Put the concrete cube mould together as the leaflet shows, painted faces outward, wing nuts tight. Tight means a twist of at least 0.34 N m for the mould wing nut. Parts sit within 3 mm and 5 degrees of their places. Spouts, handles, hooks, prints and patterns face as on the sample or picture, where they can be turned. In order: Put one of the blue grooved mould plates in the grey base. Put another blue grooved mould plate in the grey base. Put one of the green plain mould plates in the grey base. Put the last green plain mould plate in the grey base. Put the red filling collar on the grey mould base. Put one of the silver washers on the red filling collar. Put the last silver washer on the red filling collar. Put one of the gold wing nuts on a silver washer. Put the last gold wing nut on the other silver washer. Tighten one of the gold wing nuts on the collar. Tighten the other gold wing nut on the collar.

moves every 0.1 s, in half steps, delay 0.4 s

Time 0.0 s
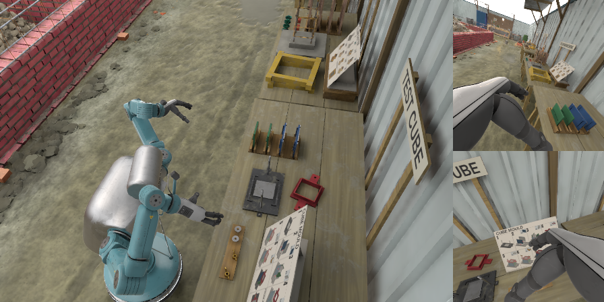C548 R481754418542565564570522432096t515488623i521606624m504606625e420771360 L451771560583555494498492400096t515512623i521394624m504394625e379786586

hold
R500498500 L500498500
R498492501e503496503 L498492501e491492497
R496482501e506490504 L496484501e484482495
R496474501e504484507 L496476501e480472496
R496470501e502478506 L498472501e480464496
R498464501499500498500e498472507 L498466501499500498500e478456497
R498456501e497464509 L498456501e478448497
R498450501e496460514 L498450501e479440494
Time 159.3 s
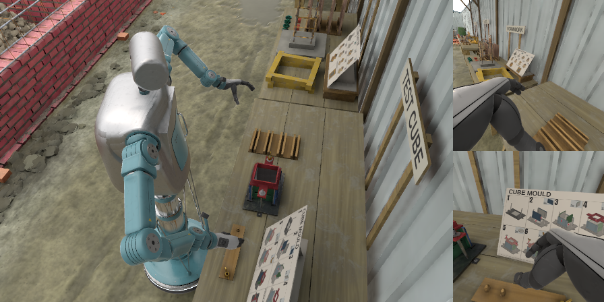C548 R503819421524578557592500462024t516520624i515573625m506544574e435730367 L522787611563564457443500418096t515526615i521381616m504380617e425716637

R494506481e465514503
R494506481500498500500e461516505
R494504481e464516506
R494504481e466516507
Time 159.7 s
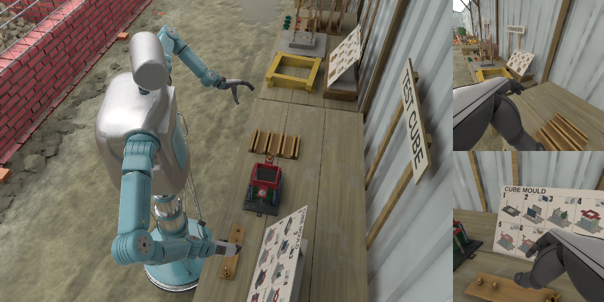C548 R501821416522578558593500464024t516520624i515573625m506544574e429731367 L522787611563564457443500418096t515526615i521381616m504380617e425716637

R493506479499500498500
R489516466499498498500
R478528442500496500500e407576550
R469540428498496501500e415586562
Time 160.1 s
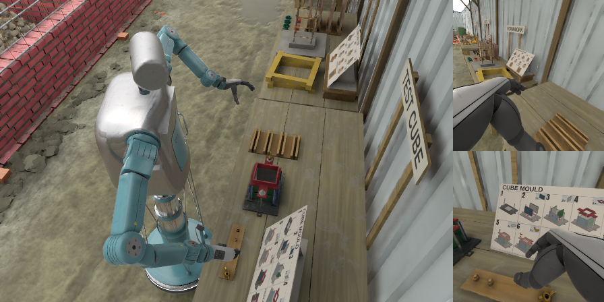C548 R499822412521578558594501465024t516520624i515573625m506544574e421734368 L522787611563564457443500418096t515526615i521381616m504380617e425716637

R470546430500494500500
R476552443500494500500
R485552463
R491544480500498500500
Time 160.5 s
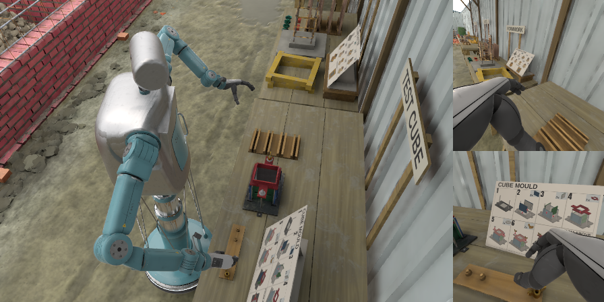C548 R496826404520579558594500466024t516520624i515573625m506544574e408744374 L522787611563564457443500418096t515526615i521381616m504380617e425716637

R497530492
R499516498
R500508500
hold
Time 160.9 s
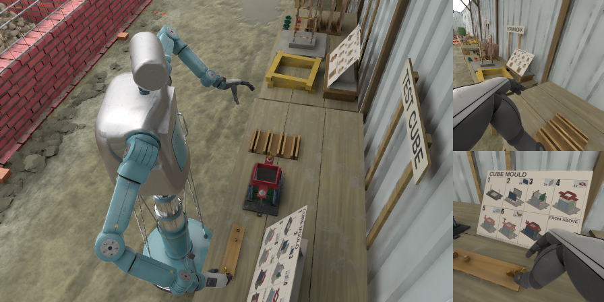C548 R491836392519579559595500470024t516520624i515573625m506544574e402759385 L522787611563564457443500418096t515526615i521381616m504380617e425716637

hold
R507504508
R515510518
R519516525498498501500
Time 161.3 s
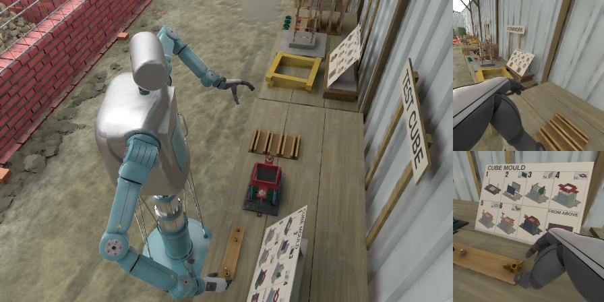C548 R490841391518578559595500470024t516520624i515573625m506544574e404762387 L522787611563564457443500418096t515526615i521381616m504380617e425716637

R520520527
R516526522
R510530511
R504530505
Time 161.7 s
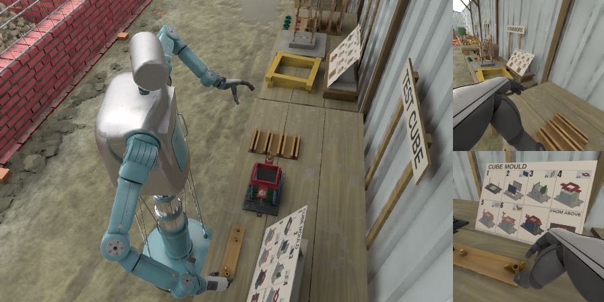C548 R492842393518579559595500470024t516520624i515573625m506544574e405763388 L522787611563564457443500418096t515526615i521381616m504380617e425716637

R501524502
R498514501
hold
hold
